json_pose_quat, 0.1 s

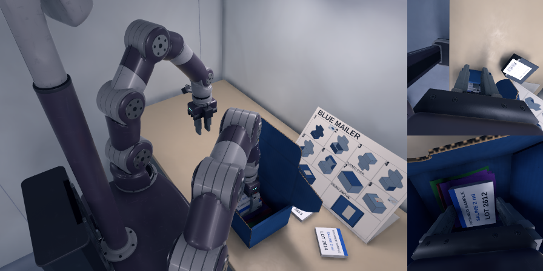R 402 70 47, -1 0 -100, 0 100 0, 94. L 367 297 246, -1 0 -100, 100 0 -1, 28. Base. Camera -62 -437 951, 38 65 -66, 85 -53 -3
{"right": {"position": [0.402, 0.070, 0.047], "rotation": [0.004, 0.001, -1.000, 0.002], "gripper": 0.094}, "left": {"position": [0.367, 0.297, 0.246], "rotation": [0.002, -0.708, -0.706, 0.006], "gripper": 0.028}, "base": [0.000, 0.000, 0.000]}

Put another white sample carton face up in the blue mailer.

{"right": {"position": [0.402, 0.070, 0.078]}, "left": {"rotation": [0.003, -0.708, -0.706, 0.005]}}
